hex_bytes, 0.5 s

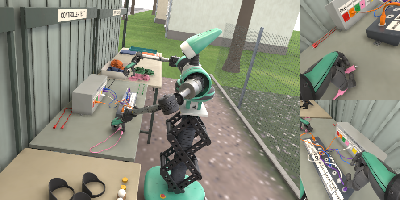R -103 611 2057, 14 96 -25, -88 1 -47, 16, tips 17 25 107, 17 68 108, 6 44 75, -10 41 66, -21 39 60. L -109 829 1475, 8 98 20, 91 0 -41, 16, tips 17 -25 107, 17 -69 108, 7 -43 74, -10 -40 66, -22 -40 60. Base. Camera 1646, 5 36 93, 99 -13 0

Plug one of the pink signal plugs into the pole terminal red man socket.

800800800800800800D5580080080080080080080080080080080080080080080086F7FE821800800800D66800800800800800800800800800800800800800800800800800800
